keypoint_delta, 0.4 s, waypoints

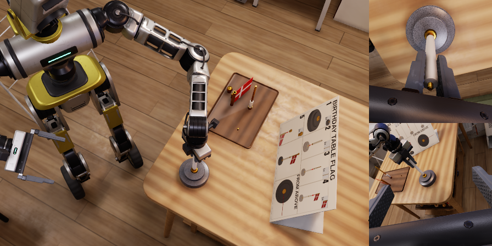R -358 1026 464, 91 40 -6, -19 30 -93, 110. L 46 1268 589, 0 100 0, 52 0 -86, 15. Camera 1434, 1 87 50, 100 -1 0

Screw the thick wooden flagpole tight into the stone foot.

R500500500500500500500500500 L500501500469500502531500497
